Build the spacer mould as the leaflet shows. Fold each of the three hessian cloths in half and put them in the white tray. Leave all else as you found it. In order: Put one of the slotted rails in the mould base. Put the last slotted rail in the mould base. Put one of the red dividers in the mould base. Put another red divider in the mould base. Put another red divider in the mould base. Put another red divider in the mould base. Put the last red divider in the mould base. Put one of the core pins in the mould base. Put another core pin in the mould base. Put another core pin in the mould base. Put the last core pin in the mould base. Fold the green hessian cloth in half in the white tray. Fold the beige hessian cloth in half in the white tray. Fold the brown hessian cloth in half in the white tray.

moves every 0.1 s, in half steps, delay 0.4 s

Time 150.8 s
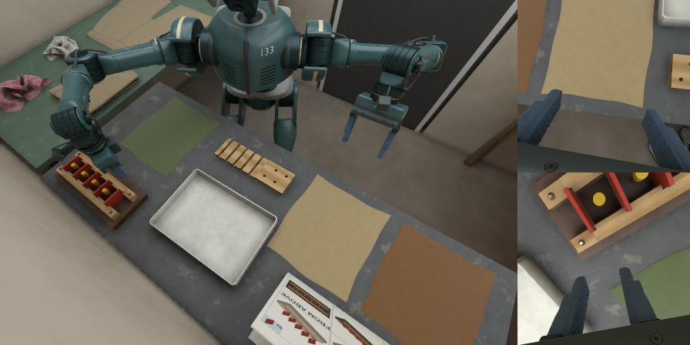C561 R391660346500600499445501583038e363622414 L557642345480589460428515568085e618623412

R556490529502522498500 L422512521510530489500
R555490526500524500503 L422512521510530487497
R554490528500524500500 L424510523510528487500
R556490529500524500503 L423510525510528487496e441460447
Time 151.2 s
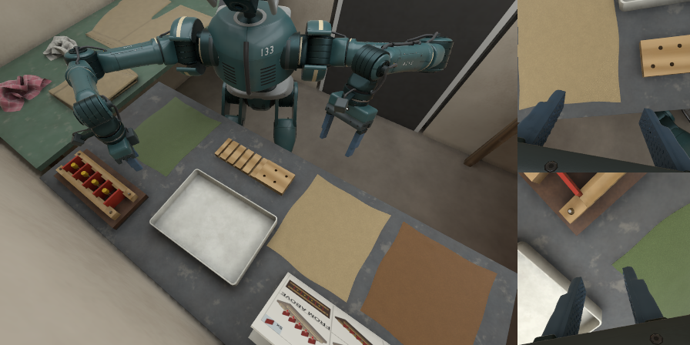C561 R403658352500600499459501591045e364620414 L541644350481594470445515582077e612614401

R556490529500524498500 L424512523510530489500e437462450
R556490529500522498503 L426510521508530489497
R556490529500522498500 L424510521510528489500
R557490527502524500503 L424512523510528489496
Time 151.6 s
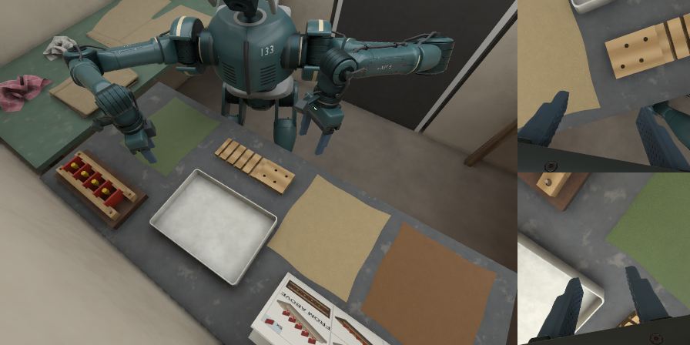C561 R413656357500600499473501596048e365618412 L527646354485597479463514592074e604608392

R554490528502524500500e519476481 L424512523510528487500
R554490528500522500500e519476483 L426510521508530487500
R549492525500520498500e518480485 L435508519507526491500
R541494520500518498503 L445508516507520493497
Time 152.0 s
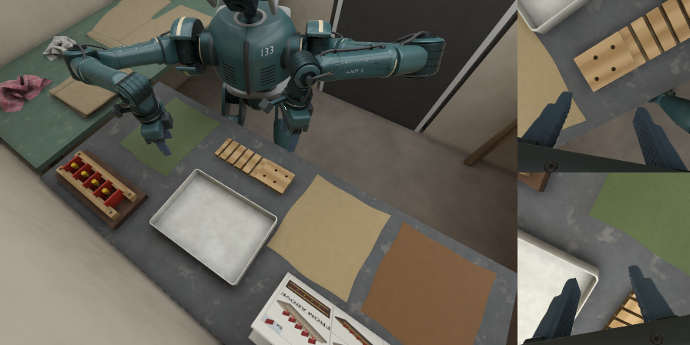C561 R426654364500600499492501600057e368615408 L509648359490599490486508599063e586600379

R530494515500512500500 L460506512505514495500
R521496511500508500500 L473504508503510496500
L487502504502506498500
hold
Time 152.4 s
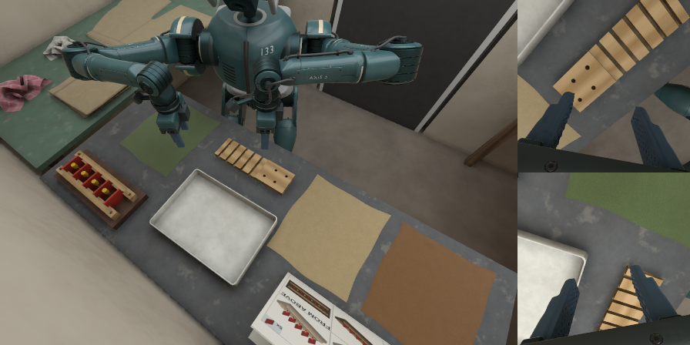C561 R436653368500600499506501600057e372611405 L496650363497600497504503600063e573597372

hold
R500500500
B500500499
B499497492
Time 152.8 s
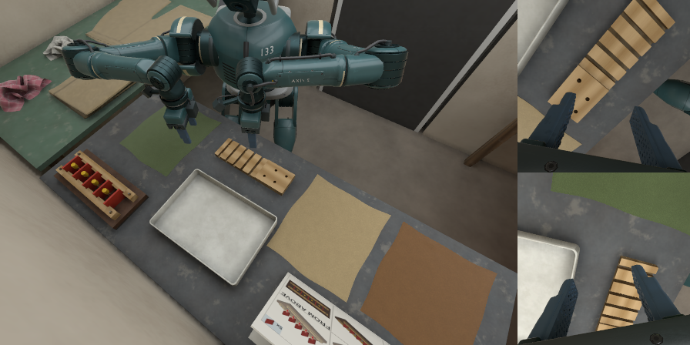C561 R440652371500600499513501599060e374609403 L490651365500600500512500599060e565597370

B498492479
B497486463
B495480449
B493476438
B492473430
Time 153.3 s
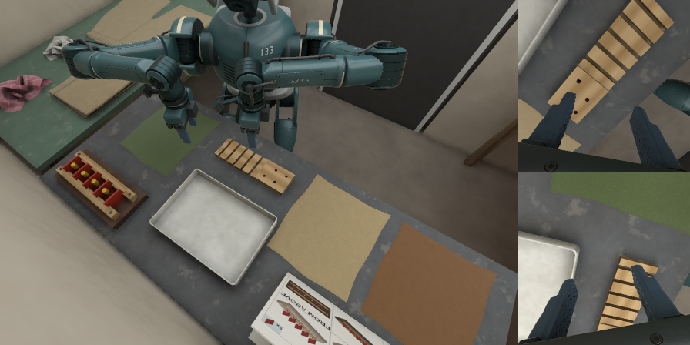C561 R439652372500600500514500599060e371610407 L488651365500600500514500599060e562597368

B492472427
B492472425
R500500500 B492473428
B493475435
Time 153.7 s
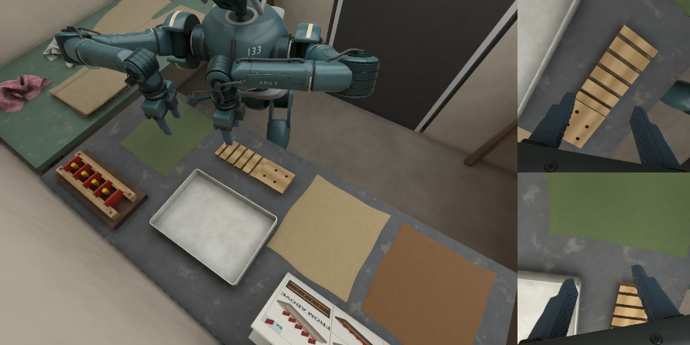C561 R418652384500600499529500596060e356610432 L466651370500600500529500596060e537597361

B494479445
B496484457
B497490472
B499496488
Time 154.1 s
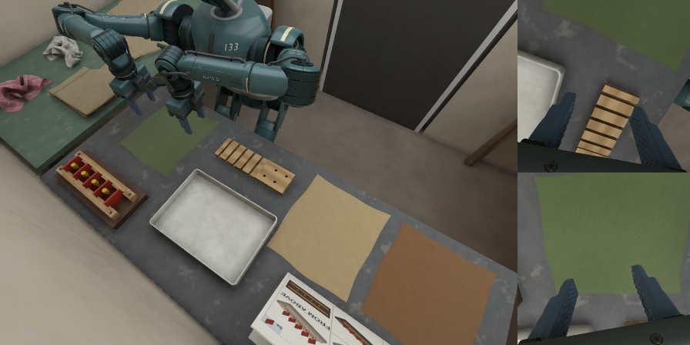C561 R396652403500600499547500589060e345610457 L441651380500600500546500589060e513597359

hold
hold
hold
hold
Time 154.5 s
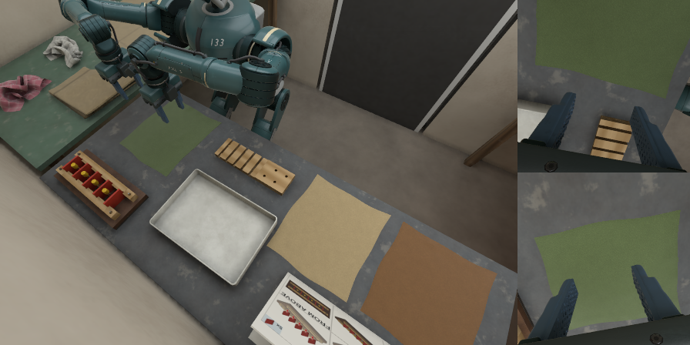C561 R383652420500600499558501581060e340610480 L424651391500600500558500581060e493597360

R500512500 L500512500
R500526500 L500526500
R500542502 L500542500
R499554504 L498554502
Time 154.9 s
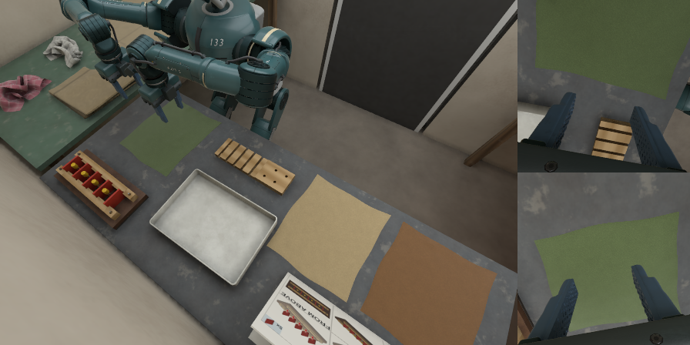C561 R384652419500600499558500581060e340610479 L424651390500600500558500582060e493597359

R501564504 L500566502
R501568504 L498570502e489524492
R502570502 L500572502
R500570502 L500570502
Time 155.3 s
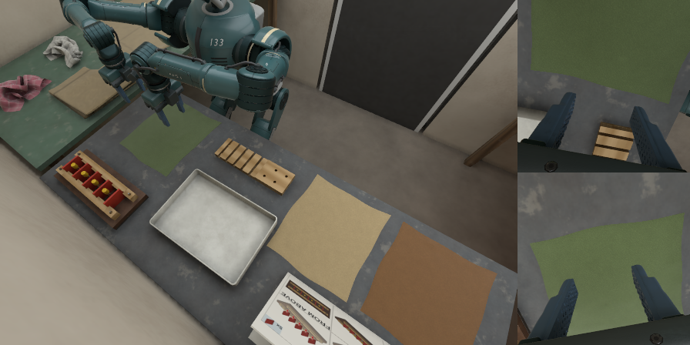C561 R384660420500600499558500581060e339613480 L424659390500600500558500582060e492601358

R500570502e496526497 L500570502
R501570504e496522499 L498570500
R501562504e499524496 L500564500
R499552504 L500554502
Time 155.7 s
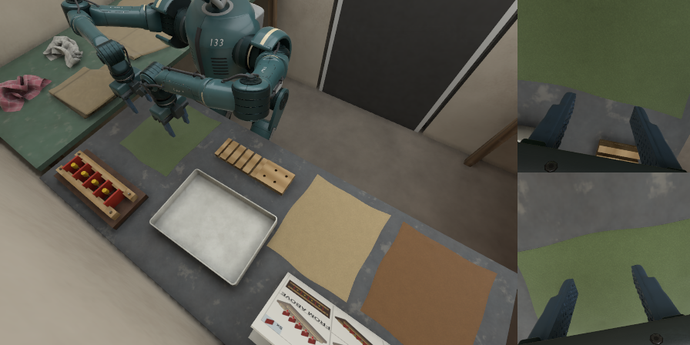C561 R384674420500600499558500581060e338620480 L424674391500600500558500581060e489607356

R500538502 L500538502
R500526500500502500500 L500526502
R500512500 L500514500
R500504500
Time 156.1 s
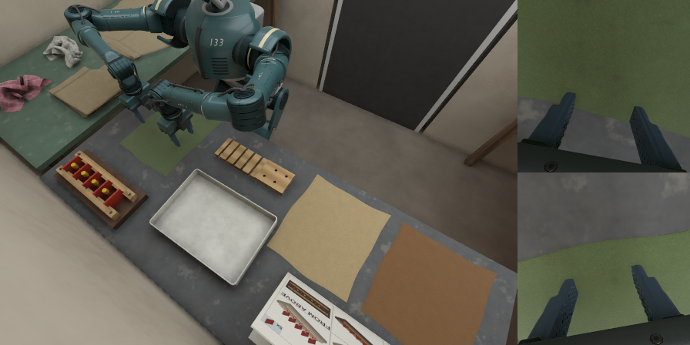C561 R384686421500600500558500581060e337624479 L424686391500600500558500582060e487612355

hold
hold
hold
hold
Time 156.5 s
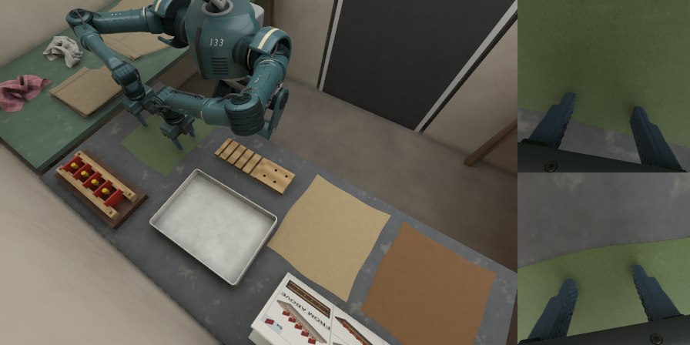C561 R384691421500600500559500581060e337627479 L424691391500600500558500581060e486615354

hold
R500504500 L500502500
R500506500 L500506500
R500506500 L500508500
R500506500 L500506500
R500506500 L500506500
R500506500 L500506500
R500506500 L500506500
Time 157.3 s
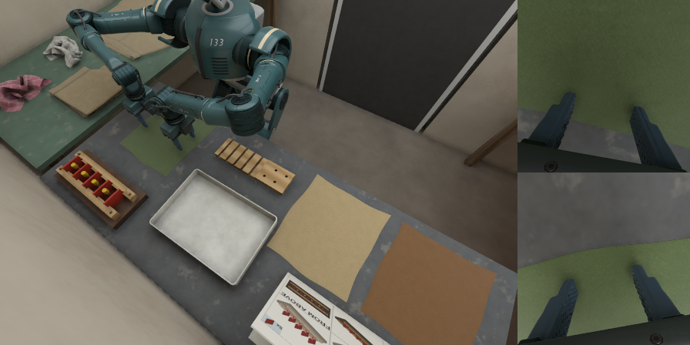C561 R384692421500600500559500581060e337627479 L424692391500600500558500581060e486615354

R500506500 L500506500
R500506500 L500508500
R500508500 L500508500
L500506500
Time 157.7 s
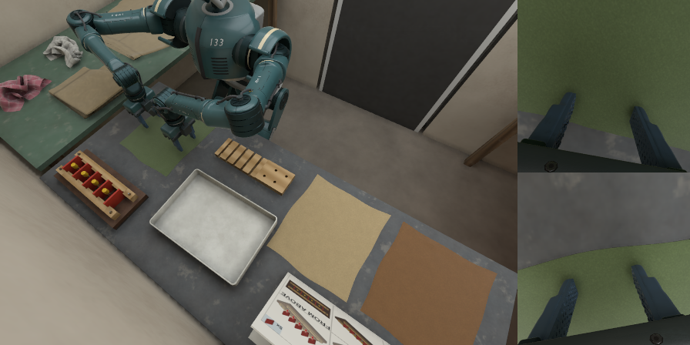C561 R384693421500600500559500581060e337628479 L424693391500600500558500581060e486616354

R500506500 L500506500
hold
hold
hold
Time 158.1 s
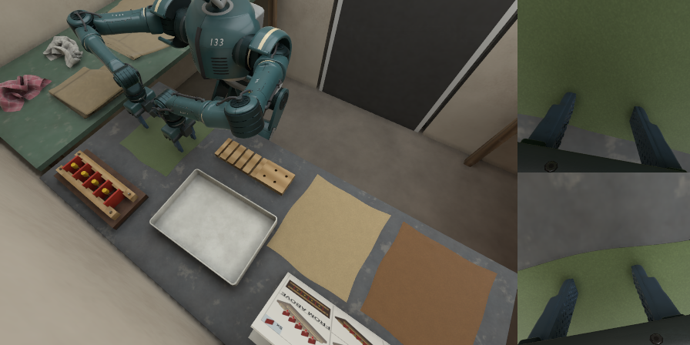C561 R384693421500600500559501581060e337628479 L424694391500600500558500581060e485617354

R500506500500500498494 L500506500500502500494
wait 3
R502504502500500500494 L498506500500500500493
hold
R500506500500500500497
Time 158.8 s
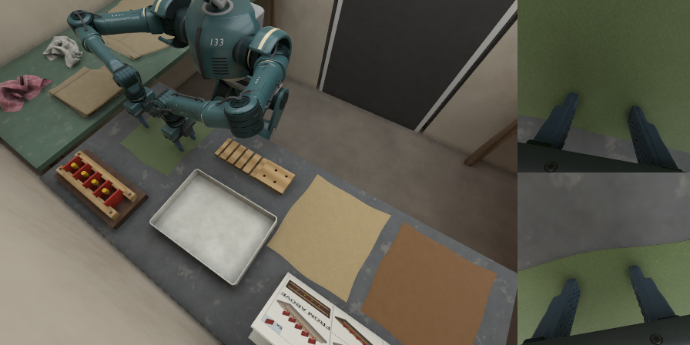C561 R383693421500600500559500581054e337628479 L424694391500600500559500581055e485617354

R500506500502500498490 L500504500
R500506500500500498496 L500504498500500500494
R500506500
R498500498500500500500 L500500500500500500497
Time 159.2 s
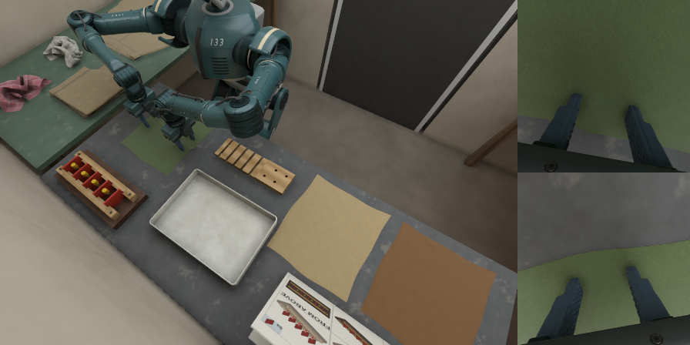C561 R384693421500600500559501581046e337628479 L424694391500600500558500581048e485617354

R498500498
hold
hold
hold
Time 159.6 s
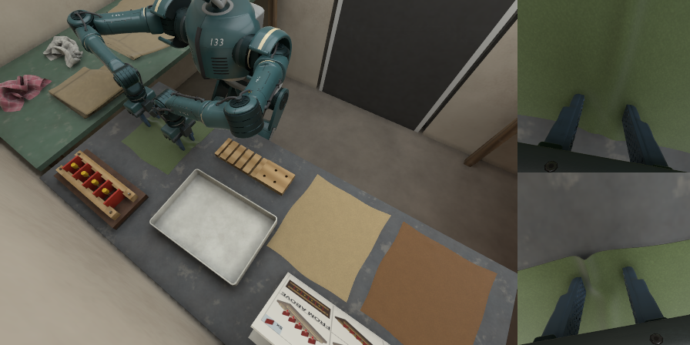C561 R384693421500600500559500581042e337628479 L424694391500600500559500581040e485617354

R500502500 L500502500
R500504500 L500504500
R500506500 L500508500
R500508500
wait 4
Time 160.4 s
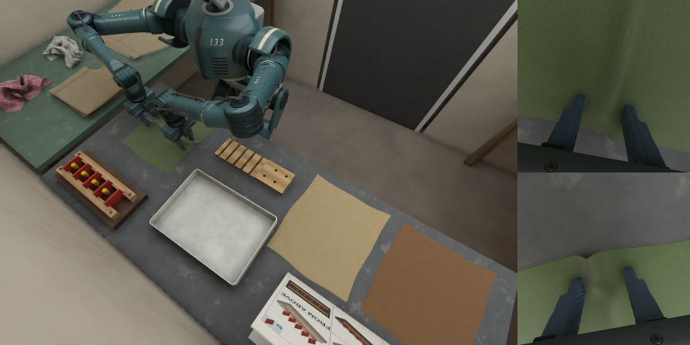C561 R384693421500600500559500581042e337628479 L424694392500600500558500581040e485617354

R500506500500500500490 L500508500500500500490
R500506500500500500490 L500508500500500500490
R500506500500500498490 L500508500500500500490
R498506500500500498490 L498506498500500500490
R498506500500500500490 L498506498500500500490
R500508500502500500490 L500506498500500500490
R500508500502500500490 L500508498500500500490
